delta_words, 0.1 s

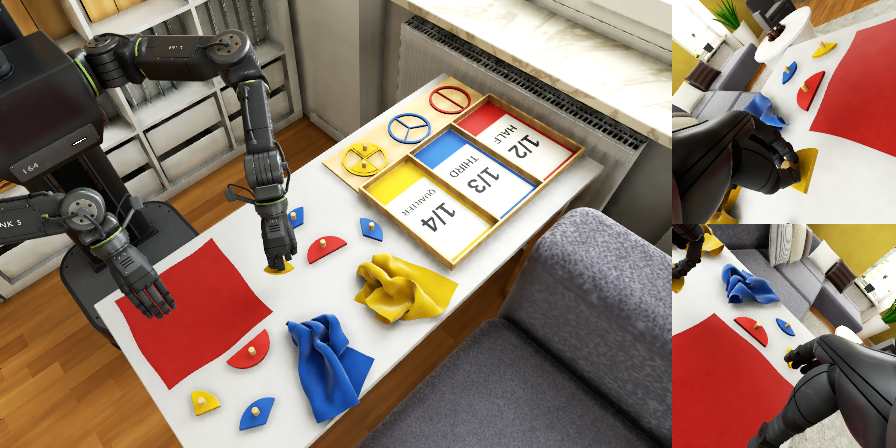R -380 796 428, 0 100 0, 68 0 -73, 81, tips 13 -10 103, 18 89 104, 3 90 105, -11 90 102, -24 88 86. L -163 853 519, 0 100 0, -19 0 98, 4, tips 13 -31 105, 20 -47 105, 5 -47 106, -9 -35 47, -18 -35 43. Base. Camera 926, -4 81 58, 100 5 0

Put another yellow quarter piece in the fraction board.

R right 0 tipaway 0 L right 26 up 5 away 40 ccw 10 close 4t501489497i499504499m500506497r500500500l500500500
